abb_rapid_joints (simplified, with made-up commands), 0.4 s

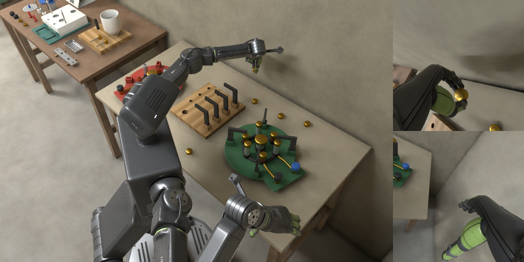R joints 63 107 -22 133 -76 82 -145, 301 -361 1153, 0 1 -100, 100 -1 0, 96, tips 15 -12 123, 21 106 124, 4 106 125, -13 107 122, -28 104 102. L joints 90 45 -89 53 53 -85 82, 620 504 975, 0 0 -100, -29 -96 0, 22, tips 15 -28 124, 24 -65 125, 6 -65 125, -10 -42 56, -22 -42 51. Torso joints 407. Base. Camera 29 -725 2082, 14 64 -76, 96 -27 -6
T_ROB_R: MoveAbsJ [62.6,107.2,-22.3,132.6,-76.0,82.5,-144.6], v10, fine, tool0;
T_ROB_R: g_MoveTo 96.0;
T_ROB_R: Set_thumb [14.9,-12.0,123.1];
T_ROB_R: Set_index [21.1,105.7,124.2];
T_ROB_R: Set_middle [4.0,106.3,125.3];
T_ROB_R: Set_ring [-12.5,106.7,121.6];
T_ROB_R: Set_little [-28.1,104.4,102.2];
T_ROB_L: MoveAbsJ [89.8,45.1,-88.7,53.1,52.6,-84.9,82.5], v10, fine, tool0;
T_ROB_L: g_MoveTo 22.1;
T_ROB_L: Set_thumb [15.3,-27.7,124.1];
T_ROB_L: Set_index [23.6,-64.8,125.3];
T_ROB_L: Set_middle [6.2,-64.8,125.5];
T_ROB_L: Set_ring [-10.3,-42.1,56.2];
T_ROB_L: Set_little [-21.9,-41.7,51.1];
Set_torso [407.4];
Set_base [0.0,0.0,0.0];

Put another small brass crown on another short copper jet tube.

T_ROB_R: MoveAbsJ [62.7,107.3,-22.3,132.7,-75.9,82.5,-144.6], v200, fine, tool0;
T_ROB_L: MoveAbsJ [89.8,45.4,-88.7,53.3,52.6,-85.0,82.6], v600, fine, tool0;
T_ROB_L: g_MoveTo 7.3;
T_ROB_L: Set_thumb [17.3,-49.6,116.9];
T_ROB_L: Set_index [22.3,-54.8,122.3];
T_ROB_L: Set_middle [6.2,-53.3,121.3];
T_ROB_L: Set_ring [-10.1,-42.0,56.4];
T_ROB_L: Set_little [-21.2,-40.8,51.7];
Set_base [-65.8,-0.2,10.5];
